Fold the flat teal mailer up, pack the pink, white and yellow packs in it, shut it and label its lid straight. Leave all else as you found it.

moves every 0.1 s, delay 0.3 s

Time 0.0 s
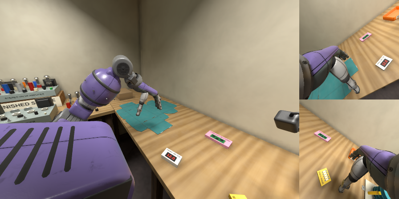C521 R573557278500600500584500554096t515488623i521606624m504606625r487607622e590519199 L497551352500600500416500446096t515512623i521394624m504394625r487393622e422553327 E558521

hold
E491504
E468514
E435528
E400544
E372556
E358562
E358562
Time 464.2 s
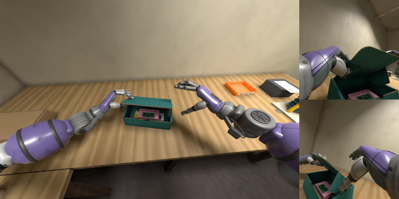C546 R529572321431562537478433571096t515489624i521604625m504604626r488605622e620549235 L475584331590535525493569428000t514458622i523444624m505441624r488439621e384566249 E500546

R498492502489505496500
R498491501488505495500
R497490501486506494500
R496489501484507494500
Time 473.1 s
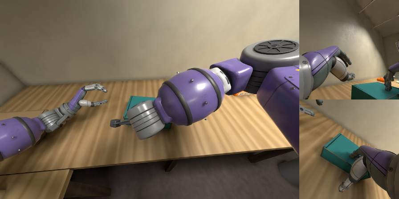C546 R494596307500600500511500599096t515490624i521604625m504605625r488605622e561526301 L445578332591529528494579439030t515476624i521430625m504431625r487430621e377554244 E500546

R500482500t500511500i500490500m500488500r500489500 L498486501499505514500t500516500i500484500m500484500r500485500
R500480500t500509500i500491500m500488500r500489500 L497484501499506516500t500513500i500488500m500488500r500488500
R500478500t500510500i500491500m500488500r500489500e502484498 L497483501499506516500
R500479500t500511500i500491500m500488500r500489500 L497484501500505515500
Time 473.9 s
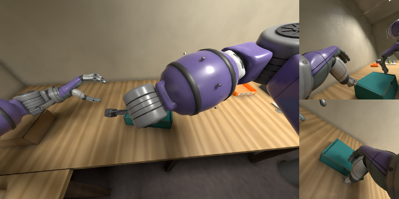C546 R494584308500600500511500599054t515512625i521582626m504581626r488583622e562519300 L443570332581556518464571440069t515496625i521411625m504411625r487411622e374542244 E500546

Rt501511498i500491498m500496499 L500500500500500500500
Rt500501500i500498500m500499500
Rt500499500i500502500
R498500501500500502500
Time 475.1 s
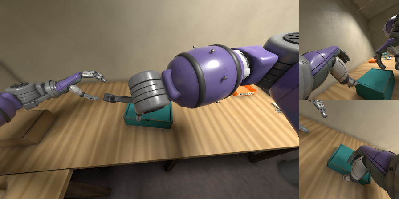C546 R485581312475597493510509599041t515519624i521575625m504574625r488575622e570527298 L443568332577562516457569441070t515496624i521411625m504411625r487411621e374540244 E500546

R513480555505507534500e539542473
R532479561510509532500e541540466
R553481563514511529500e541537460
R572487560518512524500e541533454
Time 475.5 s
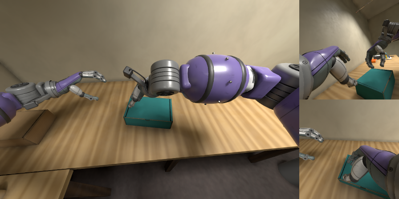C546 R479574324441581493509514599041t515519624i521575625m504574625r488575622e580538294 L443568332577562516457568441070t515496624i521411625m504411625r487411621e374540244 E500546

R588491552521512517500e539526450
R599494540523511510500e536518448
R603497525524510504500e533511448
R604497511525508498500
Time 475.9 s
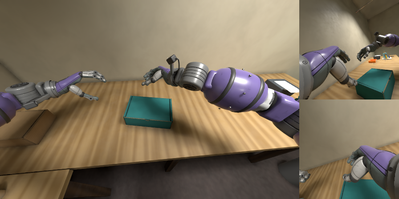C546 R496566350415551514518502598041t515519624i521575625m504574625r488575622e596552279 L443568332577562516457568441070t515496624i521411625m504411625r487411621e374540244 E500546

R596497498523505492500
R587495488521503488500
R574495482518500486500
R564494478516497484500e515482467
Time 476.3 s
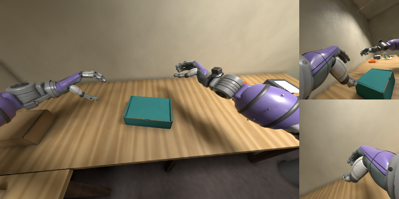C546 R537564362415535540531472591041t515519624i521575625m504574625r488575622e610556258 L443568332577562516457568441070t515496624i521411625m504411625r487411621e374540244 E500546

R550494477513495484500e512481474
R538495477510494485500e509481480
R530495479508494486500e507482484
R521494483506494488500e505484489
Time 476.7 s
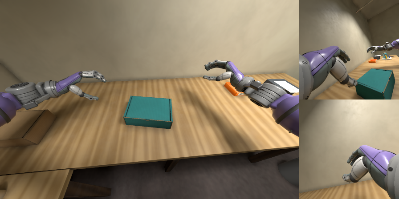C546 R569561356423539550523444579041t515519624i521575625m504574625r488575622e618550242 L443568332577562516457569441070t515496624i521411625m504411625r487411621e374540244 E500546

R513498487503495491500e503489493
R508498492502497495500e502492496
R504498496501498498500
hold
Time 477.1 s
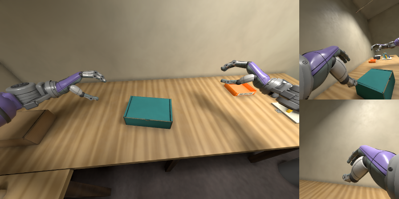C546 R583560348427548549504432573041t515519624i521575625m504574625r488575622e621543235 L443568332577562516457569441070t515496624i521411625m504411625r487411621e374540244 E500546

hold
R500501500
hold
B500499500
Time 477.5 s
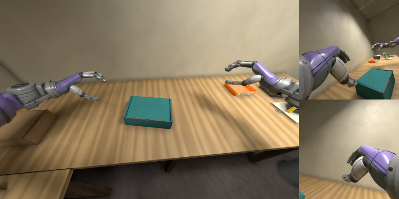C546 R585559345428551548499430572041t515519624i521575625m504574625r488575622e622541234 L443568332577562516457569441070t515496624i521411625m504411625r487411621e374540244 E500546

B500497500
B500495500
B501493500
B501490500
B501488500
B501485500
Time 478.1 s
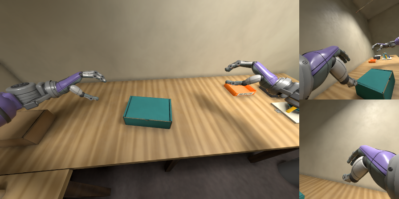C546 R585560345428551548499430572041t515519624i521575625m504574625r488575622e622541234 L443568332577562516457569441070t515496624i521411625m504411625r487411621e374540244 E500546

B501483501
B501481501
B501478500
B502476500
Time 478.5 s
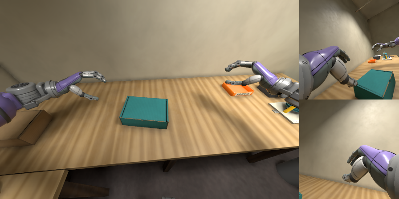C546 R585560345428551548499430572041t515519624i521575625m504574625r488575622e622541234 L443568332577562516457569441070t515496624i521411625m504411625r487411621e374540244 E500546

B502474500
B502472501
B502470501
B502469501
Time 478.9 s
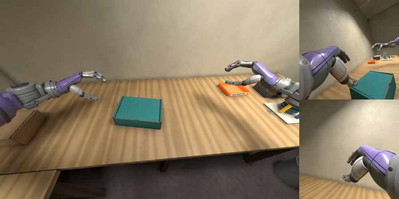C546 R585559345428551548499430572041t515519624i521575625m504574625r488575622e622541234 L443568332577562516457569441070t515496624i521411625m504411625r487411621e374540244 E500546

B502466500
B502465500
B502464501
B503463501
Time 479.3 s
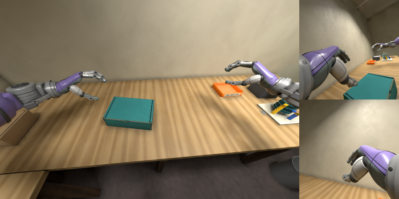C546 R585559345428551548499430572041t515519624i521575625m504574625r488575622e622541234 L443568332577562516457569441070t515496624i521411625m504411625r487411621e374540244 E500546

B503461501
B503461500
B502459500
B503459501
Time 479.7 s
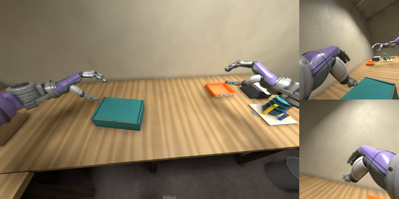C546 R585559345428551548499430572041t515519624i521575625m504574625r488575622e622541234 L443568332577562516457569441070t515496624i521411625m504411625r487411621e374540244 E500546

B503458501
B503458501
B503457500
B503456501
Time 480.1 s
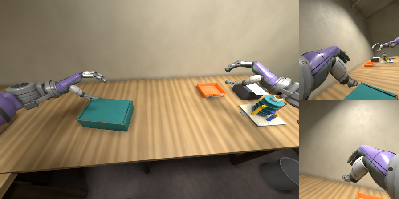C546 R585559345428551548499430572041t515519624i521575625m504574625r488575622e622541234 L443568332577562516457569441070t515496624i521411625m504411625r487411621e374540244 E500546

B503456501
B502457501
B502458500
B503458500
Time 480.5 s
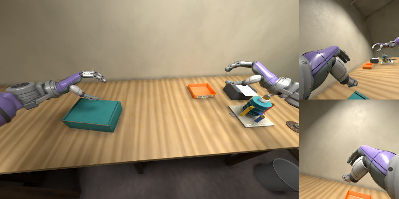C546 R585559345428551548499430572041t515519624i521575625m504574625r488575622e622541234 L443568332577562516457569441070t515496624i521411625m504411625r487411621e374540244 E500546

B503459501
B503459501
B503459501
B503461500
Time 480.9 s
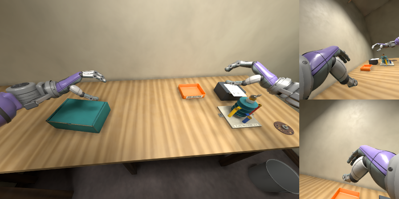C546 R585559345428551548499430572041t515519624i521575625m504574625r488575622e622541234 L443568332577562516457569441070t515496624i521411625m504411625r487411621e374540245 E500546

B502463501
B502464501
B502465501
B502466500
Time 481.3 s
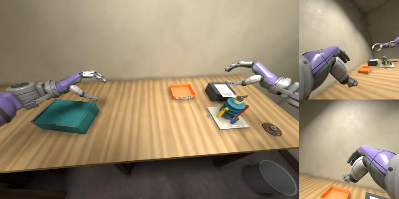C546 R585560345428551548499430572041t515519624i521575625m504574625r488575622e621541234 L443568332577562516457569441070t515496624i521411625m504411625r487411621e373540244 E500546

B502468500
B502469500
B502472501
B502474501
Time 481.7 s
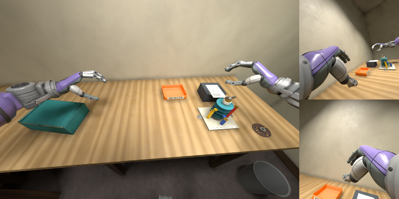C546 R585560345428551548499430572041t515519624i521575625m504574625r488575622e621541234 L443568332577562516457569441070t515496624i521411625m504411625r487411621e373540244 E500546

B502475501
B502477500
B501480500
B501482500
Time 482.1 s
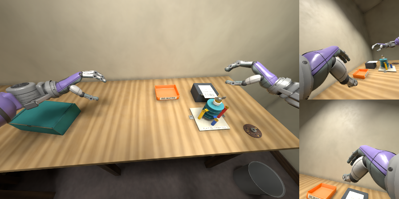C546 R585560345428551548499430572041t515519624i521575625m504574625r488575622e622541234 L443568332577562516457569441070t515496624i521411625m504411625r487411621e374540244 E500546

B501485500
B501487500
B501490500
B501492500
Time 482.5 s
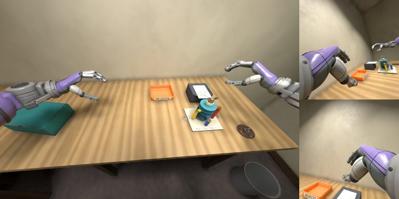C546 R585560345428551548499430572041t515519624i521575625m504574625r488575622e621541234 L443568332577562516457568441070t515496624i521411625m504411625r487411621e373540244 E500546

B500494500
hold
hold
hold
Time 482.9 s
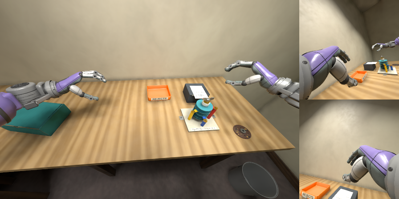C546 R585560345428551548499430572041t515519624i521575625m504574625r488575622e621541234 L443568332577562516457569441070t515496624i521411625m504411625r487411621e374540244 E500546

hold
hold
hold
hold
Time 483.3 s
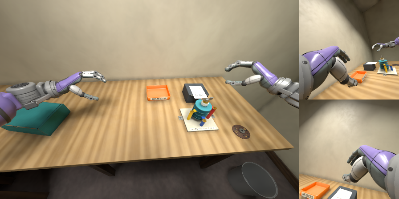C546 R585560345428551548499430572041t515519624i521575625m504574625r488575622e622541234 L443568332577562516457569441070t515496624i521411625m504411625r487411621e374540244 E500546

hold
R499511500503499496500t500503500i500497500m500497500r500497500
R498523500507499491500t500509499i500496500m500497499
R497533501510498488500t500501500i500499500m500498500
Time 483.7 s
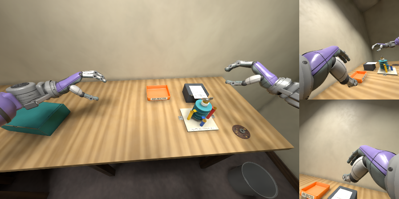C546 R585560345428551548499430572041t515519624i521575625m504574625r488575622e622541234 L443568332577562516457569441070t515496624i521411625m504411625r487411621e374540244 E500546

R496535501511498487500t500506500i500497500m500498500
R496538501510498488500t501516496i500491498m500494499
R496541500510498489500t500502500i500498500m500499500
R495541500508498493500t499493501i500503500m500502500
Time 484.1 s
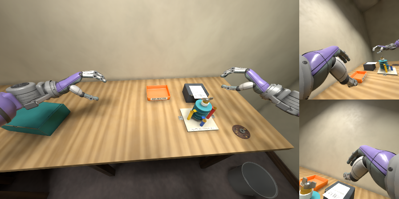C546 R584569346434554552488424564033t515523624i521572625m504572625r488572622e620546235 L443568332577562516457569441070t515496624i521411625m504411625r487411621e374540244 E500546

R495541500506499497500i500505501
R495535500504500499500
R496528500503500500500
R498515500
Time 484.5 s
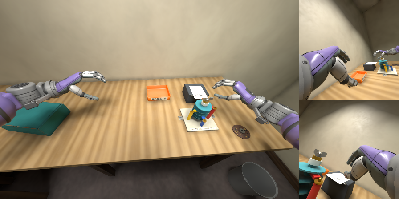C546 R582586346439555557477419554029t515526624i521570625m504571625r488572622e616558237 L443568332577562516457569441070t515496624i521411625m504411625r487411621e374540244 E500546

hold
R500500500
hold
R499501500
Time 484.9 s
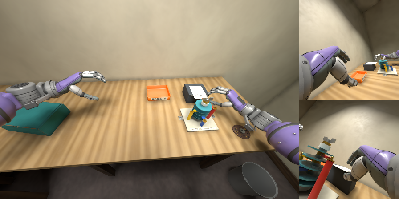C546 R581595346439553559477417551034t514523624i521571625m504571625r488572622e612567239 L443568332577562516457569441070t515496624i521411625m504411625r487411621e374540244 E500546

R494504501
R488508503
R484507505
R483505506
R484502507
R486501506
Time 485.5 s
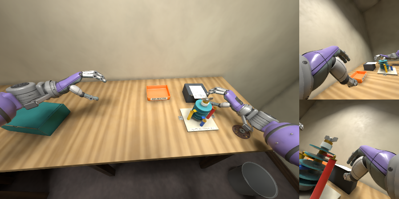C546 R578597347439553559476417551034t514523624i521571625m504571625r488572622e610569240 L443568332577562516457569441070t515496624i521411625m504411625r487411621e374540244 E500546

R491500504
R496500501
hold
Rt501503500i500498500m500498500r500497500
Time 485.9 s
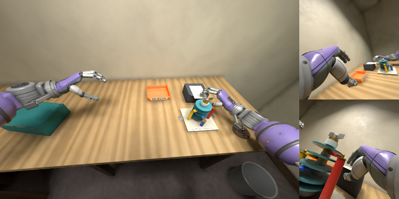C546 R572598349439553559477417551034t514523624i521571625m504571625r488572622e609571241 L443568332577562516457569441070t515496624i521411625m504411625r487411621e374540244 E500546

Rt501505500i500496500m500496500r500494500
Ri500496500m500496500
Rt500504500i500496500m500496500r500494500
Rt500503500i500496500m500496500r500494500
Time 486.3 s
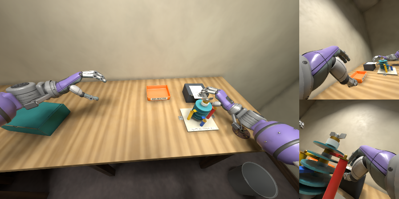C546 R571598349439553559477417551031t515524624i521570625m504570625r488570622e608571241 L443568332577562516457569441070t515496624i521411625m504411625r487411621e374540244 E500546

Rt500503500i500496500m500496500r500494500
Rt500503500i500496500m500496500r500494500
Rt500503500i500496500m500496500r500494500
Rt500503500i500496500m500496500r500494499
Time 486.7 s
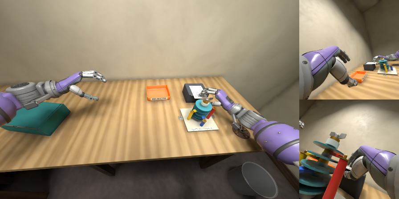C546 R571598349439553559477417551021t515529624i521565625m504565625r488562622e608571241 L443568332577562516457569441070t515496624i521411625m504411625r487411621e374540244 E500546

Rt500504500i500496500m500496500r500499499
Rt499504500i500496500m500496500r500500499
Rt499504500i500495500m500496500
Rt500504500i500495500m499500500
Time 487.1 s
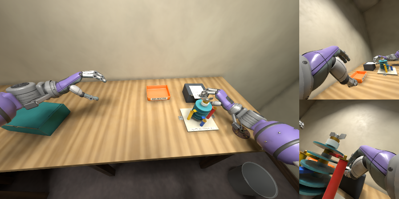C546 R571598349439553559476417551012t516533624i521560625m504560625r488558623e609571241 L443568332577562516457569441070t515496624i521411625m504411625r487411621e374540244 E500546

Rt500504500i500495500
Rt500505500i500496500
Rt500505500i500499500m501499500
Rt501506498i500496498m501498499r500499499
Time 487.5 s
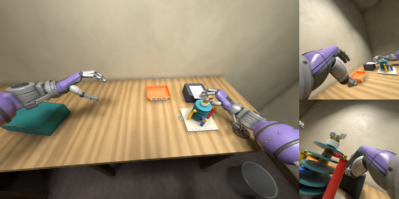C546 R572598349439553559476417551005t515536624i521554626m504559626r488559622e609571241 L443568332577562516457569441070t515496624i521411625m504411625r487411621e374540244 E500546

Rt501511496i499493497m501496499r500498499
Rt502514494i499490496m500495498r500498499
Rt501513495
hold
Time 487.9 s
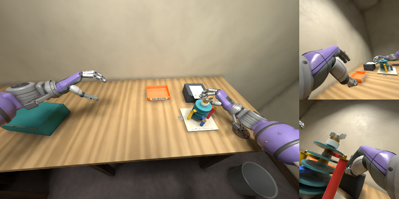C546 R572598349439553559477417551003t515538625i521554626m504559625r488559621e609571241 L443568332577562516457569441070t515496624i521411625m504411625r487411621e374540244 E500546

Rt501510496i499490496
hold
R500501500500500500500m500496498
R500494500504500502500
